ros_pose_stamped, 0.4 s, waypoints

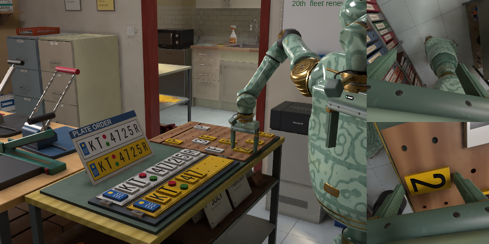R 81 -590 37, 2 1 -100, 56 -83 0, 91. L 364 266 357, 0 0 -100, 0 -100 0, 110. Base. Camera 939 810 629, -37 -89 -28, -92 38 -1
right_pose: {position: {x: 0.0810, y: -0.5896, z: 0.0374}, orientation: {x: -0.955, y: -0.295, z: -0.009, w: 0.003}}
right_gripper: {position: 0.0909}
left_pose: {position: {x: 0.3643, y: 0.2658, z: 0.3569}, orientation: {x: 1.000, y: 0.000, z: -0.001, w: 0.000}}
left_gripper: {position: 0.1100}
base: {forward: 0.0000, left: 0.0000, turn_left: 0.000}

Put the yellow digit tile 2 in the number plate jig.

right_pose: {position: {x: 0.0815, y: -0.5899, z: 0.0344}, orientation: {x: -0.955, y: -0.295, z: -0.009, w: 0.003}}
right_gripper: {position: 0.0432}
left_pose: {position: {x: 0.3643, y: 0.2662, z: 0.3568}, orientation: {x: 1.000, y: 0.000, z: -0.001, w: 0.000}}
base: {forward: 0.0000, left: -0.0001, turn_left: 0.000}
